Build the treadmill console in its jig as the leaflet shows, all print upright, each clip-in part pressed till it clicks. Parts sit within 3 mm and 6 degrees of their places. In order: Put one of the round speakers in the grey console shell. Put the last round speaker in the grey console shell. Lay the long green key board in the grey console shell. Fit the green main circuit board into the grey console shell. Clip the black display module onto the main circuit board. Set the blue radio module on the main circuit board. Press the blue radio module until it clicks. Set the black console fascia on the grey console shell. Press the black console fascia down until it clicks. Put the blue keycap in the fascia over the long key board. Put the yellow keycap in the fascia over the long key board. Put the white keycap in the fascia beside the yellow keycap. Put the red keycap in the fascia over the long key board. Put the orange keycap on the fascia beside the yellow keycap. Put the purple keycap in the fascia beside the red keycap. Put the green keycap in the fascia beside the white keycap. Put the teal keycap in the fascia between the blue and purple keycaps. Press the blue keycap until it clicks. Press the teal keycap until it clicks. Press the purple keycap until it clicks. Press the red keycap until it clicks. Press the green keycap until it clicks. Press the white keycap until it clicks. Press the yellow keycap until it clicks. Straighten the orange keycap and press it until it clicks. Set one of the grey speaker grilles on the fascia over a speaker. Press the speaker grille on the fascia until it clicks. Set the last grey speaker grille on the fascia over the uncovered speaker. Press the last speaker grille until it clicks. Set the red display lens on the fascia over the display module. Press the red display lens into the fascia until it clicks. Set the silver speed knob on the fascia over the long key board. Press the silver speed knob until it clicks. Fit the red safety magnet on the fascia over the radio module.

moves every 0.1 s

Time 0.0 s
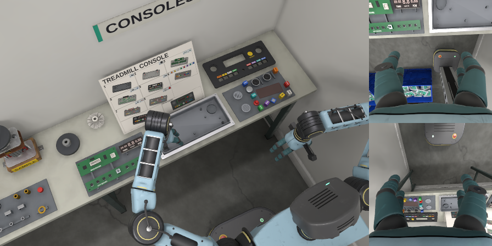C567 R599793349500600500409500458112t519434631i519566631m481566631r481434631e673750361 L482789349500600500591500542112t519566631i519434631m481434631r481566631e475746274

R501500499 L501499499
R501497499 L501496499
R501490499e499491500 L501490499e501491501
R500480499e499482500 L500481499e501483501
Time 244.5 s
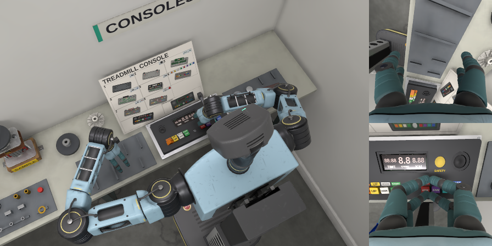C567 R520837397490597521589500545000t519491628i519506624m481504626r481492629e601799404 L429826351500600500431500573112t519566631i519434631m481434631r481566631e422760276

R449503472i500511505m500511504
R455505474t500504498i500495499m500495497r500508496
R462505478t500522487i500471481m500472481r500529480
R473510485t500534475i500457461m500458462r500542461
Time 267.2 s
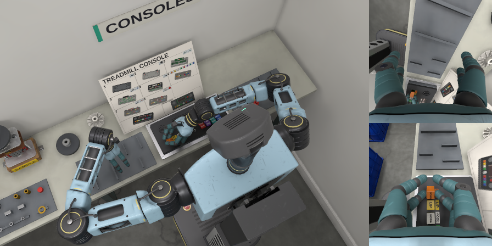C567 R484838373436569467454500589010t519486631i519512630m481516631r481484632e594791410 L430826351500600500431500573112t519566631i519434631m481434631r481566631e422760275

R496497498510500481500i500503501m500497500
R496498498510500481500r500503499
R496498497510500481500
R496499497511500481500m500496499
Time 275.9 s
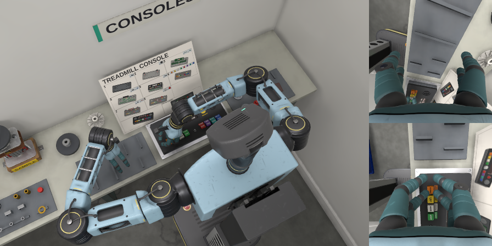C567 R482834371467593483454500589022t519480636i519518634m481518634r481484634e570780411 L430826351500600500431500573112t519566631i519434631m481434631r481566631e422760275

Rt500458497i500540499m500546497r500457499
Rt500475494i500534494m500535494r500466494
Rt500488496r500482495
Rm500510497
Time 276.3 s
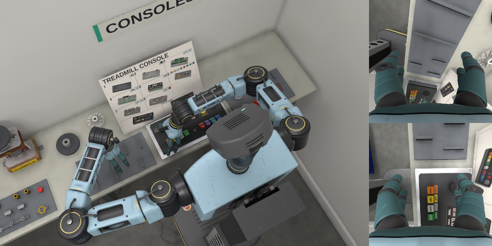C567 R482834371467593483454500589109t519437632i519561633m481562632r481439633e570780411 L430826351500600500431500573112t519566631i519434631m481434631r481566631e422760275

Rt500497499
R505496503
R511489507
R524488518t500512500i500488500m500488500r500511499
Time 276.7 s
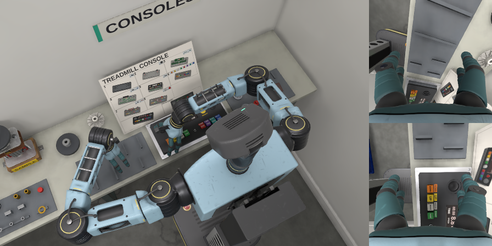C567 R483833372467593483454500589112t519434631i519566631m481566631r481435632e572779412 L429826351500600500431500573112t519566631i519434631m481434631r481566631e422760275

R542493532500500501500
R556500544t500511500i500488500m500488500
R564503550t500510499i500490499m500489499r500510499e575492508
R567504551499500500500t500511500i500489500m500489500r500512499e576489501
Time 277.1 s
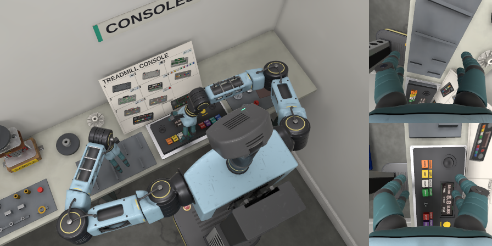C567 R499832385465592483455499589090t519447631i519553631m481553631r481446631e592777416 L430826351500600500431500573112t519566631i519434631m481434631r481566631e422760275

R567504551t500511496i500489496m500489495r500513495e575487494
R567504551499500500500t500512488i500488489m500488488r500513488e571487487
R567504551t500516482i500485484m500484483r500517482e566486482
R567505551500500500500t500512491i500487493m500487494r500512494e560485478
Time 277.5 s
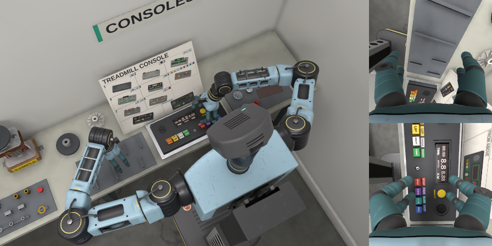C567 R522833403465592482455500589059t519464621i519539623m481538622r481463622e618773412 L430826351500600500431500573112t519566631i519434631m481434631r481566631e422760275

R566505551t500512497i500478493m500479494r500520494
R566505551500500500500t500503496i500495494m500495494r500504495
R564504550m500499494
R559507545500500500500i500504495m500504495
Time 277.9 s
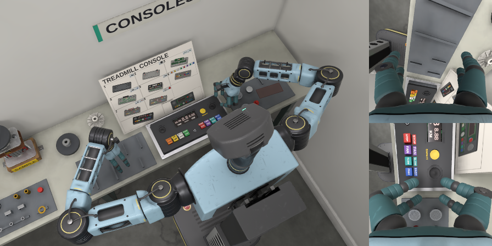C567 R545835421464591482455500589038t519473614i519526615m481526615r481474615e634768403 L430826351500600500431500573112t519566631i519434631m481434631r481566631e422760275

R550513538t500507496i500491495m500490494r500510494
R537521528500500500500t500500499i500501500m500501500r500499500
R522529517t500499500i500502499m500502500r500498500
R510530507
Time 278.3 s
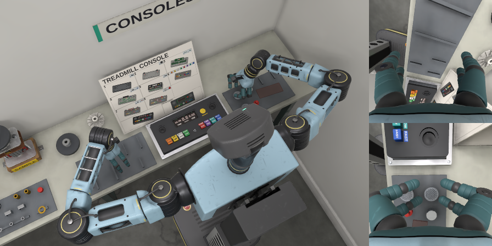C567 R559841432463591481454500589036t519474612i519525613m481525613r481475612e639768400 L430826351500600500431500573112t519566631i519434631m481434631r481566631e422760275

R503525502
R501516499i500501500
hold
hold
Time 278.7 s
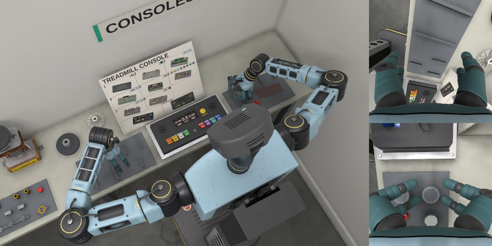C567 R560848432464591481455500589040t519472612i519528612m481528613r481472612e637770400 L430826351500600500431500573112t519566631i519434631m481434631r481566631e422760275

R501500499
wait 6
R499499499
hold
hold
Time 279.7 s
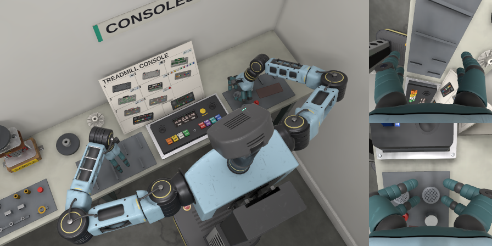C567 R560848432464591482455500589040t519472612i519528613m481528613r481472612e637770400 L430826351500600500431500573112t519566631i519434631m481434631r481566631e422760275

hold
R499506499
R498512500
R498516500
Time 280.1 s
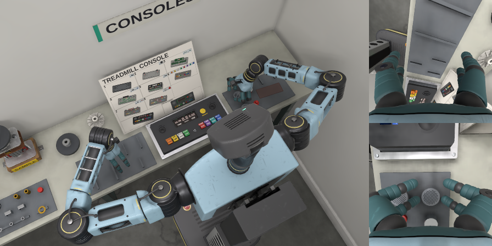C567 R559851432464591481454500589040t519472612i519528613m481528613r481472612e637771401 L430826351500600500431500573112t519566631i519434631m481434631r481566631e422760275

R499515500
R500510499
hold
hold
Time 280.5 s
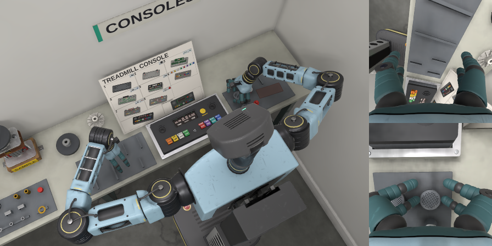C567 R559854432464591481455500589040t519472612i519528613m481528613r481472612e635772401 L430826351500600500431500573112t519566631i519434631m481434631r481566631e422760275

hold
R500501500t500503499i500494498m500495498r500505498
R500502500t500502497i500497497m500498497r500502497
Rt500502498r500502498
R500501499t500505497i500492496m500492496r500508496
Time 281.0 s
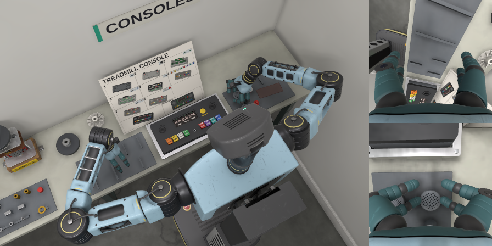C567 R559855432464591481455500589035t519474610i519525610m481525611r481475610e635773401 L430826351500600500431500573112t519566631i519434631m481434631r481566631e422760275

R501501499t500503499i500498499m500498499r500503499
Rt500503499i500496499m500497499r500503499
Rt500503498i500496498m500495497r500505497
Rt500510493i500485490m500484490r500516490
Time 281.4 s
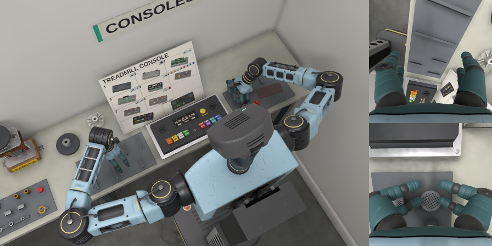C567 R559855432464591482455500589027t519478609i519521609m481523609r481478609e635773401 L430826351500600500431500573112t519566631i519434631m481434631r481566631e422760275

Rt500515488i500478482m500476481r500523481
Rt500514490i500481483m500475479r500525479
Rt500508493i500492495m500477482r500523482
R500500500t500494503i500514509m500495500r500504500
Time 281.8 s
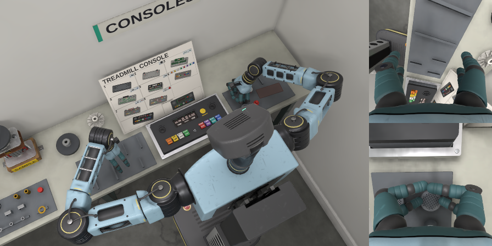C567 R559855432464591482455500589000t519490605i519502599m481523609r481478609e635773401 L430826351500600500431500573112t519566631i519434631m481434631r481566631e422760275

Rt500492504m500494500r500505500
R500499500r500506500
Ri500508504m500493499r500507499
R500499499m500492498r500508498
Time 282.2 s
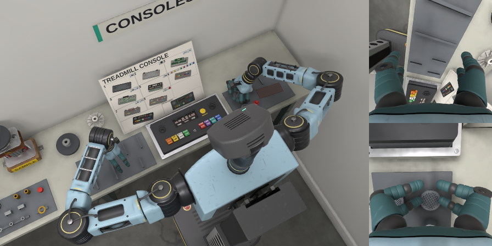C567 R559854433464591482455500589019t519482609i519517608m481522611r481477611e635773401 L430826351500600500431500573112t519566631i519434631m481434631r481566631e422760275

R500499499
R500499499m500491497r500509497
R500499499m500491496r500510496
R500496499m500490495r500511495
R500486499m500489494r500511494
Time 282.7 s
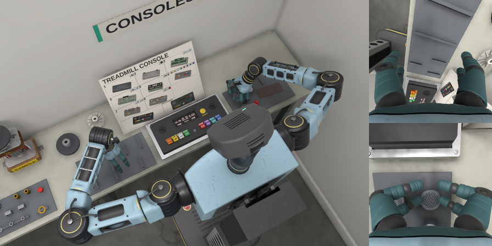C567 R559853432464591482455500589021t519482609i519519609m481522612r481478612e635772401 L430826351500600500431500573112t519566631i519434631m481434631r481566631e422760275

R500473499m500489493r500512493e505488499
R500460498m500488493
R495454496m500488492r500513492
R481459488m500487491r500513491
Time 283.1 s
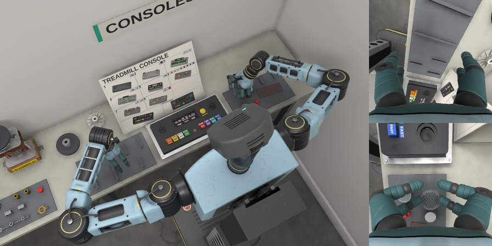C567 R558840432464591482455500589021t519482609i519519609m481522612r481478612e638768400 L430826351500600500431500573112t519566631i519434631m481434631r481566631e422760275

R464469480r500514490
R447481471m500486490
R436489465r500515490
R431493462m500485489r500515489e457509526
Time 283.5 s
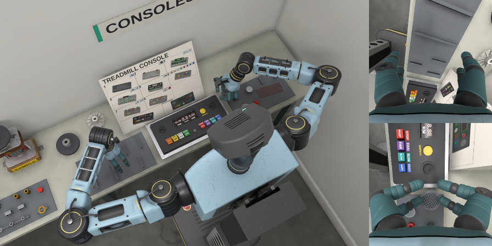C567 R539834422464592482455500589021t519482609i519519609m481522611r481478611e631769405 L430826351500600500431500573112t519566631i519434631m481434631r481566631e422760275

R431495461m500484488r500516488
R431496461
R431496461m500483488r500517488
R431496461m500483487r500517487
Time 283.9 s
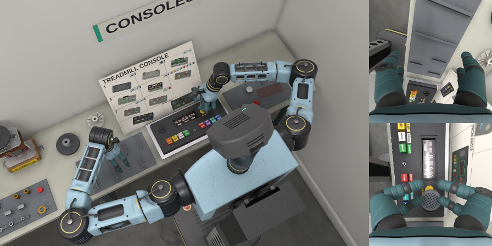C567 R515832409465592482454500589021t519482609i519519609m481522611r481478611e613773414 L430826351500600500431500573112t519566631i519434631m481434631r481566631e422760275

R431496461m500482487r500518487e433508510
R431496461m500481486r500518486e430505505
R431496462r500519486e429503499
R434496463m500480485r500519485e432502493
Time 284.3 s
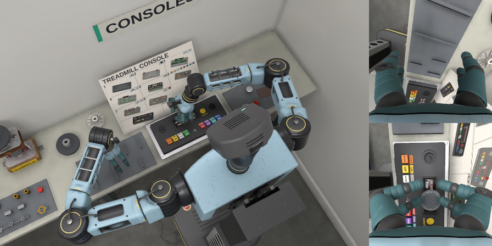C567 R490831396465592481454501589021t519482609i519519609m481522611r481478611e589775416 L430826351500600500431500573112t519566631i519434631m481434631r481566631e422760275

R439498466r500520485
R450507471m500479484r500520484
R461517478r500521484
R477527486m500478483r500521483
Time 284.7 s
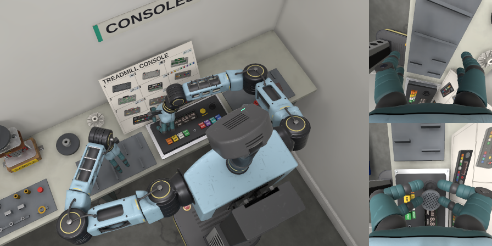C567 R473834387465592481454501589021t519482609i519519609m481522611r481478611e569777411 L429826351500600500431500573112t519566631i519434631m481434631r481566631e422760275

R489530493m500478482
R498527498r500522482
R501521500m500477481
Rr500523481
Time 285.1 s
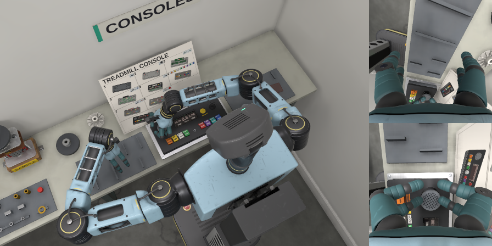C567 R471843386464591481455500589021t519482609i519519609m481522611r481478611e566781408 L430826351500600500431500573112t519566631i519434631m481434631r481566631e422760275

R501505500m500476480r500523480
hold
Rm500476479r500524479
Rm500475479
hold
Rm500474478r500525478
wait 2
Rm500473477r500526478
hold
R502499500r500526477
Rr500527477
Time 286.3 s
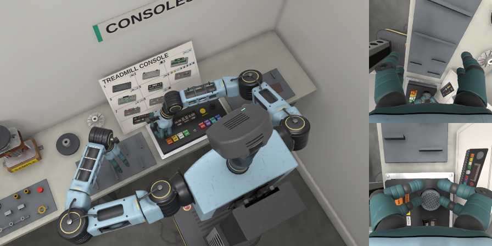C567 R471844386464591482455500589021t519482609i519519609m481522611r481478611e566782408 L430826351500600500431500573112t519566631i519434631m481434631r481566631e422760275

hold
hold
R501501499
R501502499
R501503498
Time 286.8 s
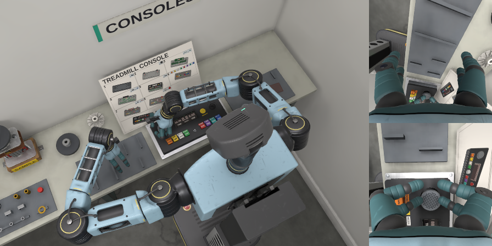C567 R471844386464591482455500589021t519482609i519519609m481522611r481478611e566782408 L430826351500600500431500573112t519566631i519434631m481434631r481566631e422760275

R501503498
R501505498
R501507499
hold
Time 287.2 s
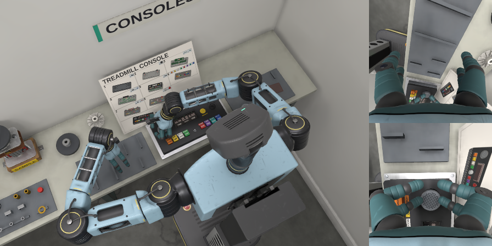C567 R471846385464591481455500589021t519482609i519519609m481522611r481478611e565783408 L430826351500600500431500573112t519566631i519434631m481434631r481566631e422760275

hold
R501500500
hold
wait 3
Rt500490503i500509503m500479484r500521484
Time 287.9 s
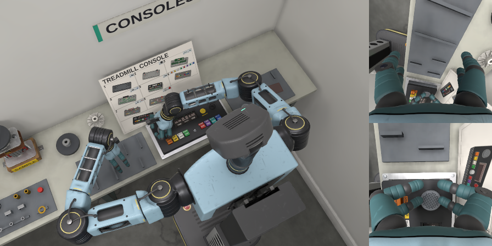C567 R471847385464591482455500589021t519482609i519519609m481522611r481478611e565783407 L430826351500600500431500573112t519566631i519434631m481434631r481566631e422760275

Rt500490504i500510504m500480486r500520486
Rt500491503m500480487r500519487
Rm500481487
Rm500482488r500518488
Rm500483489r500517489
Rm500484490r500516490
